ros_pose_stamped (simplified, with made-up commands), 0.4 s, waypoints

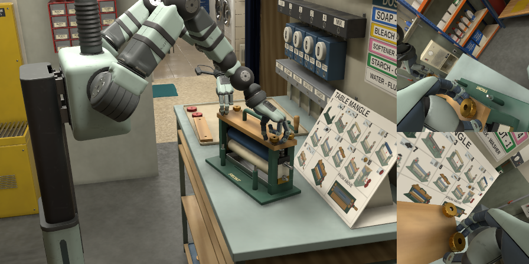R 524 -215 1060, -1 -1 -100, 70 -71 0, 37, tips 13 14 104, 20 64 105, 5 64 106, -8 34 55. L 486 84 1059, 2 -3 -100, 23 97 -3, 35, tips 13 -16 104, 20 -63 105, 6 -64 105, -9 -34 55. Base. Camera -105 -1349 1605, 30 88 -38, 94 -34 -3
right_pose: {position: {x: 0.5236, y: -0.2147, z: 1.0600}, orientation: {x: 0.925, y: 0.381, z: -0.005, w: 0.004}}
right_gripper: {position: 0.0366}
right_thumb: {thumb_x: 0.0129, thumb_y: 0.0145, thumb_z: 0.1044}
right_index: {index_x: 0.0202, index_y: 0.0639, index_z: 0.1054}
right_middle: {middle_x: 0.0053, middle_y: 0.0635, middle_z: 0.1057}
right_ring: {ring_x: -0.0082, ring_y: 0.0338, ring_z: 0.0552}
left_pose: {position: {x: 0.4863, y: 0.0842, z: 1.0591}, orientation: {x: 0.116, y: 0.993, z: -0.016, w: 0.011}}
left_gripper: {position: 0.0354}
left_thumb: {thumb_x: 0.0128, thumb_y: -0.0155, thumb_z: 0.1042}
left_index: {index_x: 0.0198, index_y: -0.0634, index_z: 0.1050}
left_middle: {middle_x: 0.0056, middle_y: -0.0635, middle_z: 0.1051}
left_ring: {ring_x: -0.0088, ring_y: -0.0342, ring_z: 0.0553}
base: {forward: 0.0000, left: 0.0000, turn_left: 0.000}

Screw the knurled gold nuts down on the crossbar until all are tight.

right_pose: {position: {x: 0.5246, y: -0.2153, z: 1.0604}, orientation: {x: 0.677, y: 0.736, z: 0.001, w: 0.002}}
right_gripper: {position: 0.0369}
right_thumb: {thumb_x: 0.0131, thumb_y: 0.0149, thumb_z: 0.1045}
right_index: {index_x: 0.0200, index_y: 0.0645, index_z: 0.1055}
right_ring: {ring_x: -0.0082, ring_y: 0.0339, ring_z: 0.0547}
left_pose: {position: {x: 0.4871, y: 0.0836, z: 1.0597}, orientation: {x: -0.311, y: 0.950, z: -0.012, w: 0.015}}
left_thumb: {thumb_x: 0.0134, thumb_y: -0.0162, thumb_z: 0.1042}
left_index: {index_x: 0.0198, index_y: -0.0633, index_z: 0.1049}
left_middle: {middle_x: 0.0057, middle_y: -0.0634, middle_z: 0.1051}
left_ring: {ring_x: -0.0088, ring_y: -0.0341, ring_z: 0.0551}
base: {forward: -0.0001, left: 0.0001, turn_left: 0.000}
